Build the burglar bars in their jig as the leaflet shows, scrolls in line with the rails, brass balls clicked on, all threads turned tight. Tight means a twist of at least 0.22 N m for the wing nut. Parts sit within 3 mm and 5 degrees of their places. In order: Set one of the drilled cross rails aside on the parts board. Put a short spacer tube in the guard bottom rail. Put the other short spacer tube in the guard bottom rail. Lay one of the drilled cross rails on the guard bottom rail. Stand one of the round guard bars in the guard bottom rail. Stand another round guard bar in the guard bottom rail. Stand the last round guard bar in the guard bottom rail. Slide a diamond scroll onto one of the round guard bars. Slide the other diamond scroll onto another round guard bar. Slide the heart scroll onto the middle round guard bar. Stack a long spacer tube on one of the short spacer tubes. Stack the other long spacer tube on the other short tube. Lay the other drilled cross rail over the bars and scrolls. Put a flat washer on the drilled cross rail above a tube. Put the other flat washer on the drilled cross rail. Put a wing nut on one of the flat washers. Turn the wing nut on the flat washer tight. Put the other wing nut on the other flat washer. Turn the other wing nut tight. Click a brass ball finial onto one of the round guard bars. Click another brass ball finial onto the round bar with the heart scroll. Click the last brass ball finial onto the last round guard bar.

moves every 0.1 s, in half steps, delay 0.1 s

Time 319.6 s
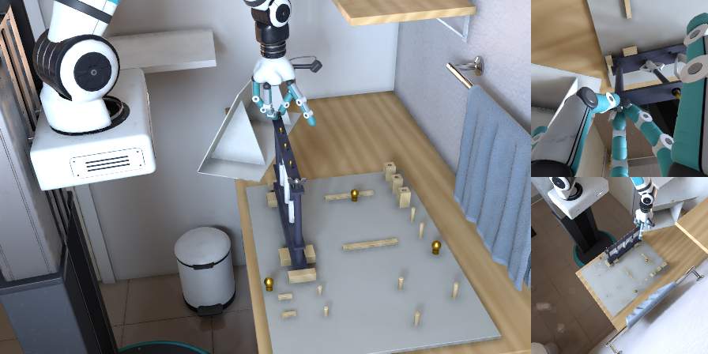C534 R499661561500600500410500456010t500487645i603466637m508510646r492511646l397466638e451519517

R500498498500586500500t500512493i494502504m492491493r506491494l506502504
R500498498500598500500i497501502r505490494l507502504
R500496498500602500500t500512493m491491493
R498496498500602500500
R498498498500602500500r505489494l504501502
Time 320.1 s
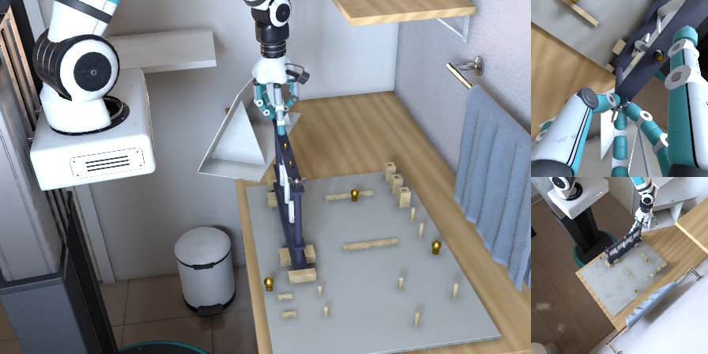C534 R499661561500600500408500539010t500487645i596469643m509510646r493511646l406469643e451519517

R498498498500602500500
R498496498500602500500
R498496498500602500500m490492493r504490494l503501501
R498498498500602500500
R498498498500602500500
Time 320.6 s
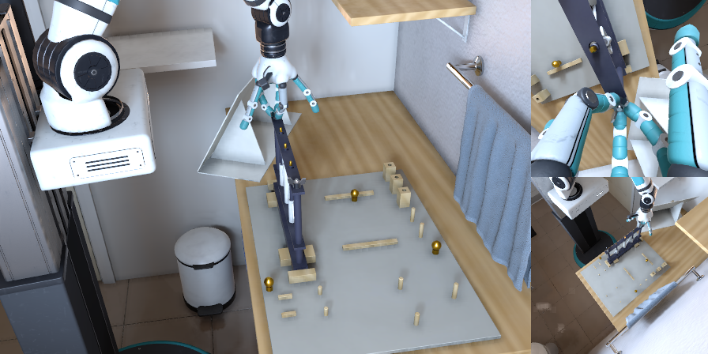C534 R499661561500600500481500598010t500487646i596469642m508509646r493511646l410470645e451520517

R498496498502600500500
R498498498502600500500
R500498498500602500500
R500496498500602500500
R498498498500602500500
